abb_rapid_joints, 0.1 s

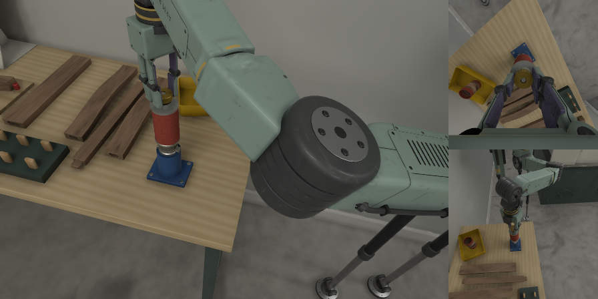R joints -12 104 78 77 79 104 165, 737 -268 260, 0 0 -100, 80 61 0, 33. Torso joints 618. Base. Camera 691 218 625, -12 -66 -74, -99 10 8
MoveAbsJ [-12.4,104.0,78.3,77.2,78.5,104.1,165.1], vmax, fine, tool0;
g_MoveTo 32.7;
Set_torso [618.4];
Set_base [0.0,0.0,0.0];

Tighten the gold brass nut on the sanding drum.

MoveAbsJ [-12.5,104.0,78.3,77.2,78.5,104.1,164.3], vmax, fine, tool0;
g_MoveTo 0.0;
Set_base [0.1,0.0,0.0];
